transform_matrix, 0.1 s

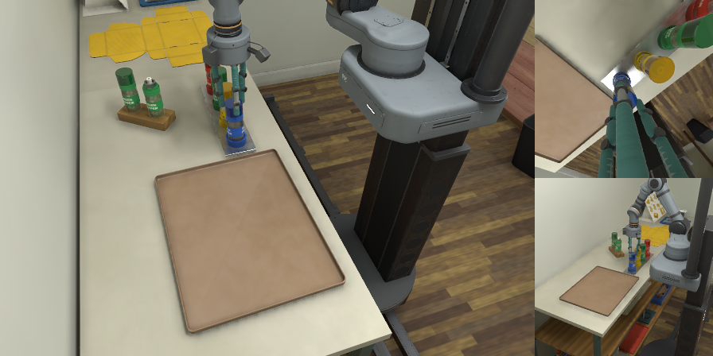R 402 -155 139, 0 -1 -100, 0 -100 1, 46. Base. Camera 588 718 766, -21 -67 -71, -95 31 0
matrix: 1.000 0.004 0.000 0.402 0.004 -1.000 -0.006 -0.155 -0.001 0.006 -1.000 0.139; gripper: 0.046
base: 0.000 0.000 0.000

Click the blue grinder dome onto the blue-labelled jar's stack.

matrix: 1.000 0.003 -0.001 0.401 0.003 -1.000 -0.006 -0.155 -0.001 0.006 -1.000 0.134; gripper: 0.037
